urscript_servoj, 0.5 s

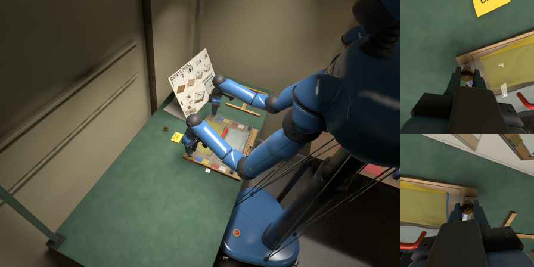R joints -9 27 69 0 -97 -27, 587 -135 46, -1 0 -100, 58 -81 0, 29. L joints -3 9 95 0 -104 -11, 493 196 47, 0 0 -100, -24 -97 0, 29. Torso joints 736. Base. Camera 43 812 1069, 36 -55 -75, -77 -63 9
servoj([-0.1594, 0.4679, 1.2089, -0.0023, -1.6895, -0.4643]) # right
rq_move(175) # right
servoj([-0.0495, 0.1625, 1.6577, -0.0038, -1.8165, -0.1950]) # left
rq_move(176) # left
set_torso([0.736])
set_base([0.000, 0.000, 0.0000])

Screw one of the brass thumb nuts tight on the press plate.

servoj([-0.1565, 0.4637, 1.2149, 0.0052, -1.6903, 0.1215]) # right
rq_move(194) # right
servoj([-0.0499, 0.1610, 1.6621, -0.0041, -1.8208, -0.1948]) # left
rq_move(254) # left
set_base([0.000, 0.000, 0.0001])
